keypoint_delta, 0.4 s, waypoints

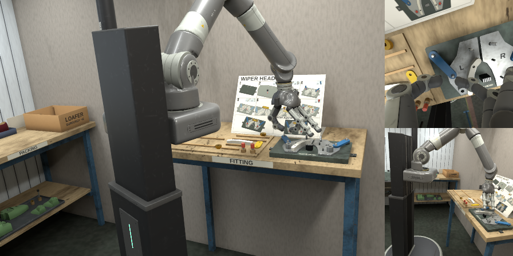R 355 445 1402, 4 100 -1, 68 -3 -73, 25, tips 0 -25 158, 30 125 157, 0 23 160, -30 124 157. Base. Camera 523, -2 27 96, 100 9 0

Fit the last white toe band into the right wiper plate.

R450500525483500485516499520t500499501i500500500m500500500r500500500 B500500500
